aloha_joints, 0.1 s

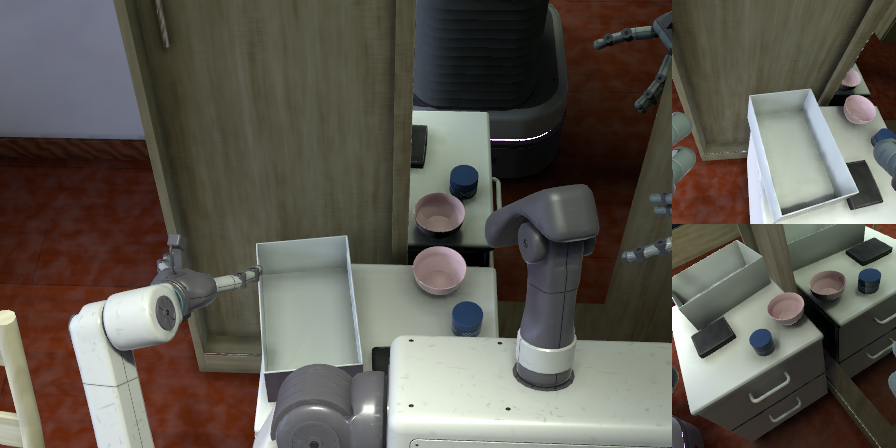R joints 33 53 -4 123 94 -69 64, 628 -228 315, 29 78 -55, 88 -45 -17, 126, tips 0 -75 146, 12 74 147, -12 74 147. L joints -6 27 63 135 -98 81 -106, 474 441 388, 78 -24 -58, -18 -97 15, 111, tips 0 65 146, 12 -63 147, -12 -63 147. Torso joints 63. Camera -511 167 1724, 63 6 -78, 5 -100 -3
[-0.102, 0.478, 1.098, 2.348, -1.714, 1.421, -1.850, 0.88, 0.000, 0.065, 0.146, 0.012, -0.063, 0.147, -0.012, -0.063, 0.147, 0.574, 0.918, -0.067, 2.152, 1.648, -1.196, 1.125, 1.00, 0.000, -0.075, 0.146, 0.012, 0.074, 0.147, -0.012, 0.074, 0.147, 0.063]

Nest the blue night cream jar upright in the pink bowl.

[-0.107, 0.449, 0.935, 2.363, -1.833, 1.321, -1.827, 0.76, 0.000, 0.058, 0.146, 0.012, -0.052, 0.147, -0.012, -0.052, 0.147, 0.577, 0.918, -0.068, 2.152, 1.648, -1.197, 1.127, 1.00, 0.000, -0.075, 0.146, 0.012, 0.074, 0.147, -0.012, 0.074, 0.147, 0.063]
